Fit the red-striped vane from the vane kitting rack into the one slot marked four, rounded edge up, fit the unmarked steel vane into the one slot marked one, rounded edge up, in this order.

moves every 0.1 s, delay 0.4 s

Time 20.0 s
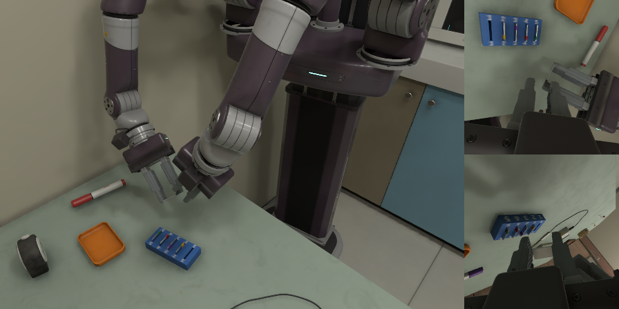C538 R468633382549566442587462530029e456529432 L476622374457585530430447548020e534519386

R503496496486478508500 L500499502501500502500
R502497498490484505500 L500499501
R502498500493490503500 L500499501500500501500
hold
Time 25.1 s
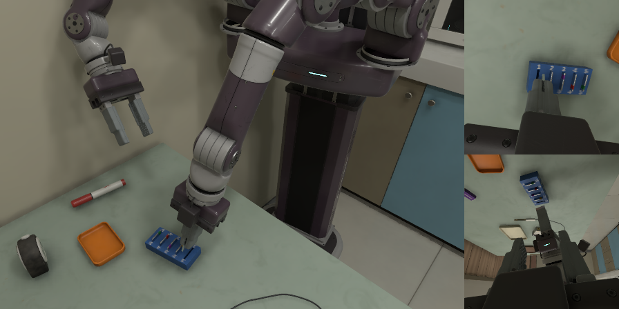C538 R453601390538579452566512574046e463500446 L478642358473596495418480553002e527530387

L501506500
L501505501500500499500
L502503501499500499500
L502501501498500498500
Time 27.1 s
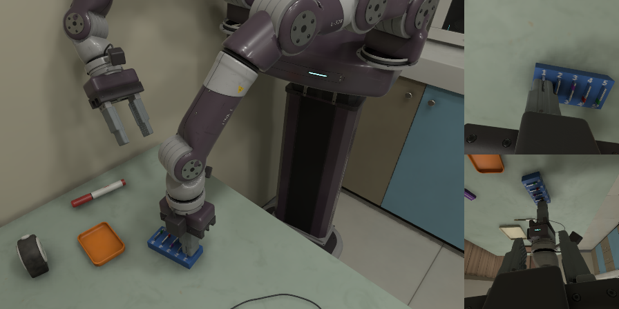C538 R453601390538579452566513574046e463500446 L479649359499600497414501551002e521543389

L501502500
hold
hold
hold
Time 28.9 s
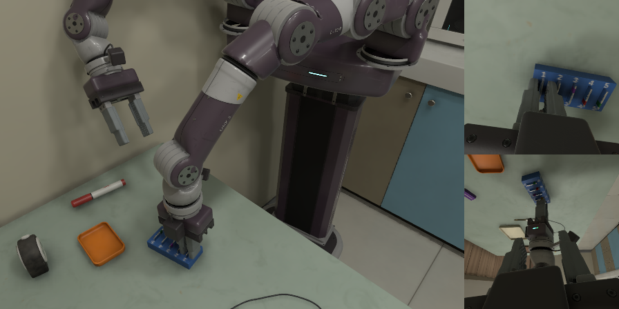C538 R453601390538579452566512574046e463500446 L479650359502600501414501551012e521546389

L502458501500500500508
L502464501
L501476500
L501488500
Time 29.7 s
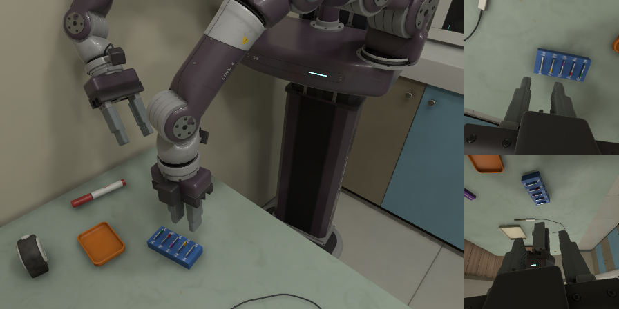C538 R453601390538579452566512574046e463500446 L479627359501600500414501551030e524527390

hold
hold
hold
hold
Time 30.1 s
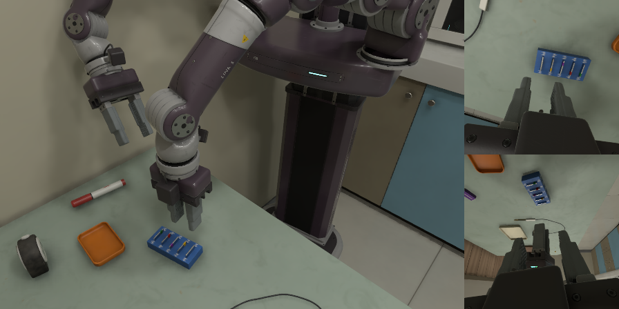C538 R453601390538579452566512574046e463500446 L479627359501600500414501551030e524527391

hold
hold
hold
hold
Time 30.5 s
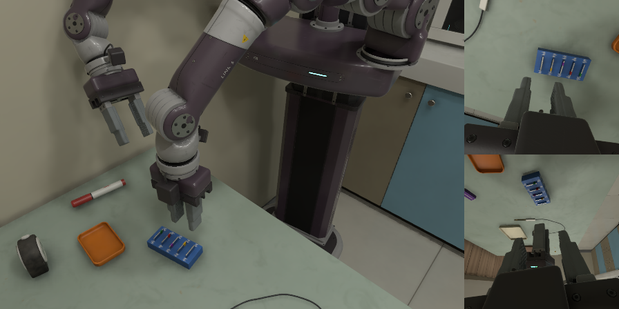C538 R453601390538579452566512574046e463500446 L479627359501600500414501551030e524527391

done
